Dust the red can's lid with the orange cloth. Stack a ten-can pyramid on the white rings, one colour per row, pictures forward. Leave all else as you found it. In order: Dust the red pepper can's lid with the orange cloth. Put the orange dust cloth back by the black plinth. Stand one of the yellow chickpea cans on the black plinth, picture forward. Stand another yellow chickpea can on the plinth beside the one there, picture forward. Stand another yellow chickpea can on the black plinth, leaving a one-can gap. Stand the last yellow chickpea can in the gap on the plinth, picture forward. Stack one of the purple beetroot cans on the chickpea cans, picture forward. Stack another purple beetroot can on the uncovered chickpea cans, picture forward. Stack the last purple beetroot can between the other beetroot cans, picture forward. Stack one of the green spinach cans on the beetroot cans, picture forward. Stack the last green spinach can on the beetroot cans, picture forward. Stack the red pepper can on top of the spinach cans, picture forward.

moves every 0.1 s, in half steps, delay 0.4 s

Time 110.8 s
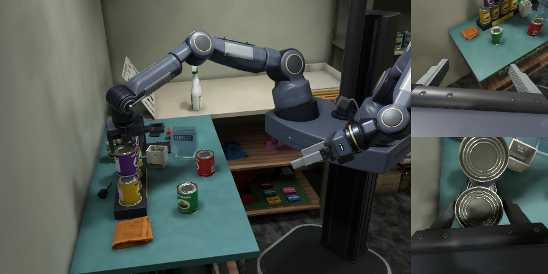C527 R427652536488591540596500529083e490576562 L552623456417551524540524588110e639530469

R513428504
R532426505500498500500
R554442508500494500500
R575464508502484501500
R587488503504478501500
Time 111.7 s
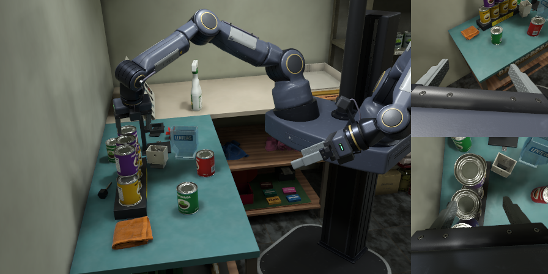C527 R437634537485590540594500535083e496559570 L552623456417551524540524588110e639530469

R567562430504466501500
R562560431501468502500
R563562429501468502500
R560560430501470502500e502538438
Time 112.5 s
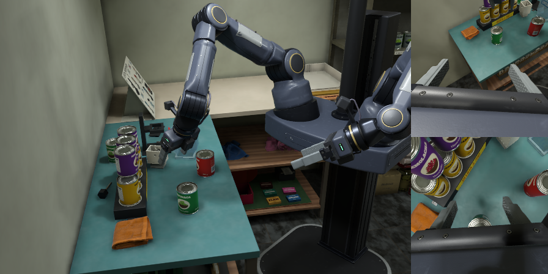C527 R468654515465588533569500572083e501556558 L552623456417551524540524588110e639530469

R509508490500500500500
hold
hold
R501498502
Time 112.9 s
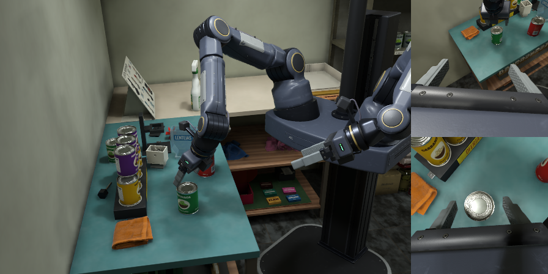C527 R478664504461587530561500580083e502563547 L552623456417551524540524588110e639530468

hold
hold
R496508505
R491518510
R485536514
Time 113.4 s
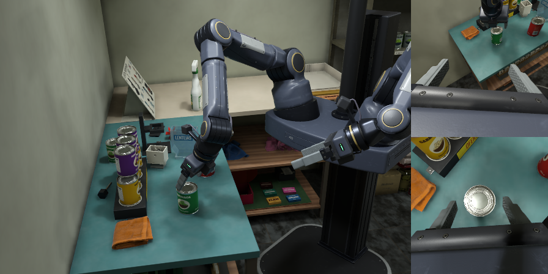C527 R479665502461587530561500580083e503565546 L552623456417551524540524588110e639530468

R483548514
R489554509
R497550503
R501540502
R501528502
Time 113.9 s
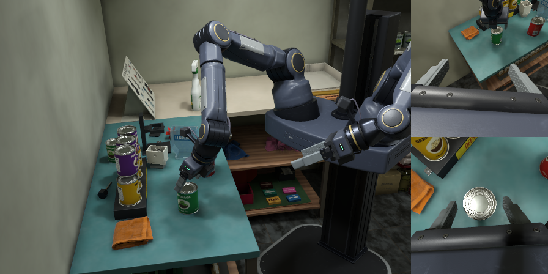C527 R477669504461587530561500580083e502567546 L552623456417551524540524588110e639530468

R502514501
R500504500
hold
R501498502500500500460
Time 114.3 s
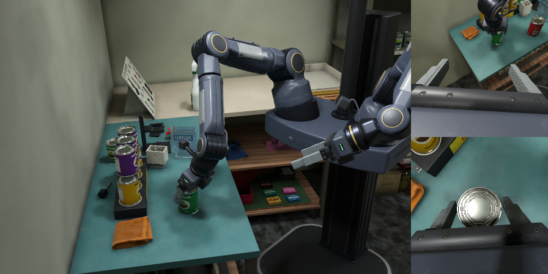C527 R476679505461587530561500579083e500574543 L552623456417551524540524588110e639530468

R501498502500500500460
R501498502500500500460
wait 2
R500498500498500499460
R500498500498500499490
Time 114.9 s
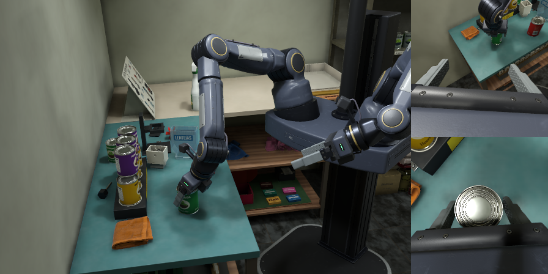C527 R476682505461587530561500579083e500575543 L552623456417551524540524588110e639530468

R500498500500500500490
R501496502500500500490
R501484502
R499468502
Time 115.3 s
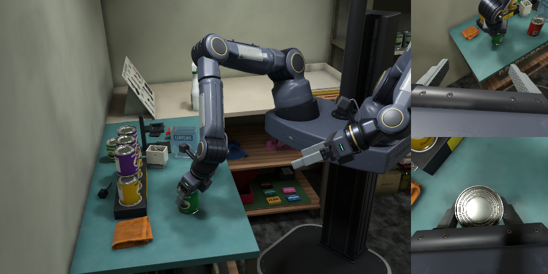C527 R476681505461587530561500579067e500575543 L552623456417551524540524588110e639530468

R499442504
R498422506500498500500
R493414510499490502500
R485420514500480500500
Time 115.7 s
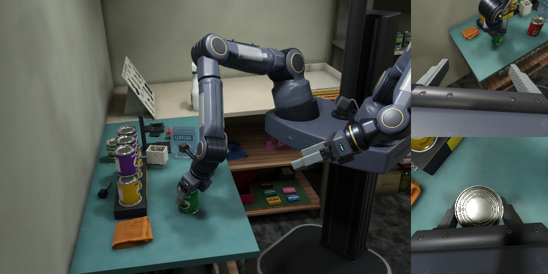C527 R476681505461587530561500579067e500574543 L552623456417551524540524588110e639530468

R483434516500470500500
R483446516500464500500
R485456514500462500500
R485460514500462500500
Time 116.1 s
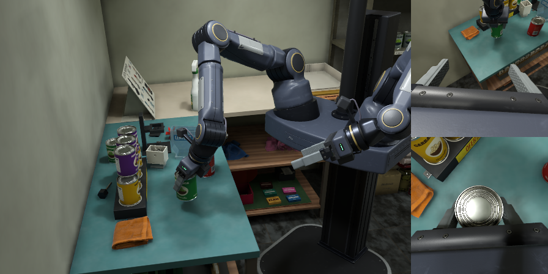C527 R475667506460587528558500581067e501564548 L552623456417551524540524588110e639530468

R485464514502462501500
R483464516501462502500
R485466514500462500500
R485466516500460500500
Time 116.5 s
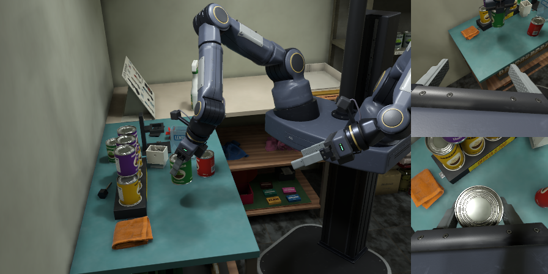C527 R471655509454587518537500593067e502554559 L552623456417551524540524588110e639530468

R485466516500460500500
R485466516500462500500
R485466516498462499500e506484558
R485466516498460499500
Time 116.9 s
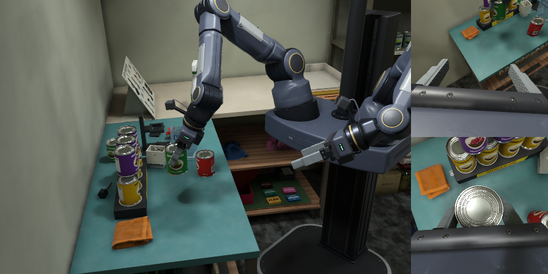C527 R468648511451587505510500600067e504548569 L552623456417551524540524588110e639530468

R484466518500460500500
R485466516500460500500
R485468514499462502500
R483468516499460502500
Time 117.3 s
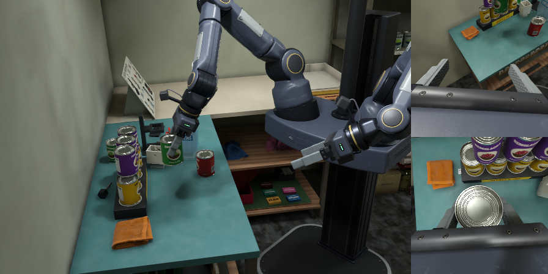C527 R464642514452587491481500598067e505543581 L552623456417551524540524588110e639530468

R481468515500460500500
R479470515500460500500
R476472512499460502500
R476476512499460502500
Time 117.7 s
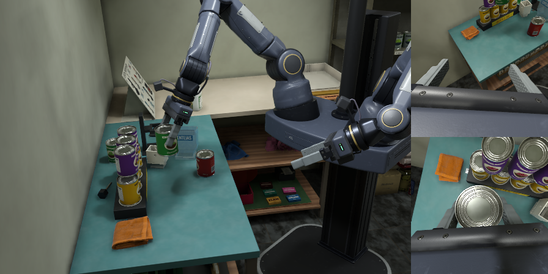C527 R461636518456587477454500589067e508540592 L552623456417551524540524588110e639530468

R472478510500460500500
R472480509500460500500
R469480505500460500500
R469484505499460502500
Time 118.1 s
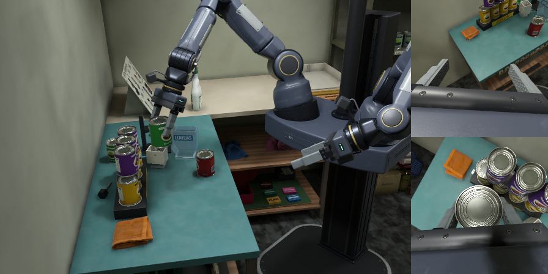C527 R456630520465587466431500572067e508541602 L552623456417551524540524588110e639530468

R469486505499460502500
R467488505501460502500
R462490501502462501500
R455492497500462500500
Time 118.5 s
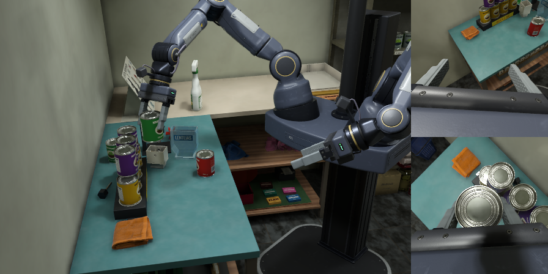C527 R450626522476587457413501550067e503550610 L552623456417551524540524588110e639530468

R449496497500468500500
R445498496499476502500
R453498497499486502500
R468500497499494502500
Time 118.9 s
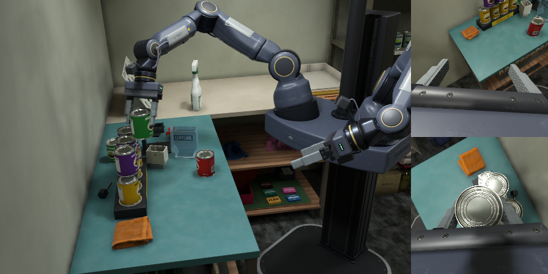C527 R442624523489587453403500523067e496561612 L552622456417551524540524588110e639530468

R484498499
hold
hold
hold
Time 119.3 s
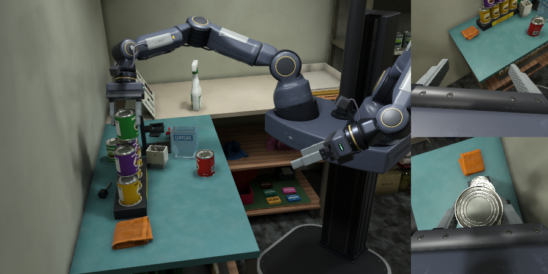C527 R431625522498587451400501505067e489572605 L552623456417551524540524588110e639530468

R502504501
R502514501
R502520501
R504520501
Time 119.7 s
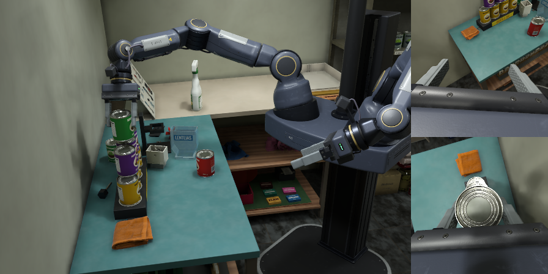C527 R428625522498587451400500504067e488573603 L552622456417551524540524588110e639530468

R504518501
R504516501500500500516
R502508501
hold
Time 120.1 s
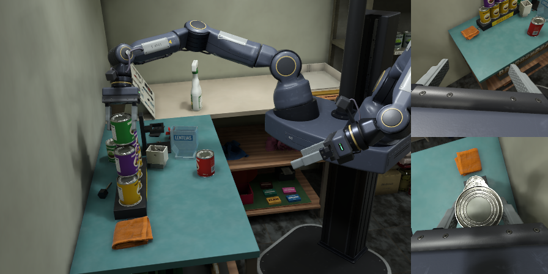C527 R428629522498587451400500504067e488574603 L552623456417551524540524588110e639530468

hold
hold
hold
R502496501
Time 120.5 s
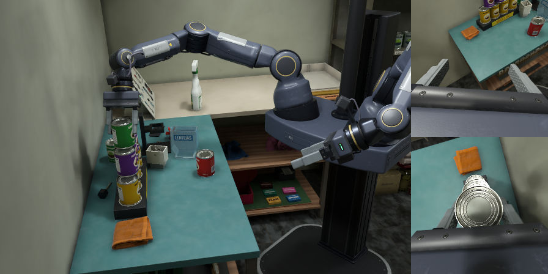C527 R428631521498587451400500504067e488576604 L552622456417551524540524588110e639529468

R502484501
R502466501
R501442502
R503428505
